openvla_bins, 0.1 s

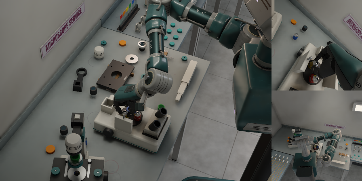R -39 79 1398, -3 67 74, -92 -31 24, 7, tips 16 31 123, 16 62 125, 7 45 63, -10 43 56, -22 42 51. Base. Camera 1186, 5 -68 -73

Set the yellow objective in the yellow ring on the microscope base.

128 128 128 128 128 128 36 127 125 129 129 132 129 128 128 128 128 128 129 127 128 129 128 128 128
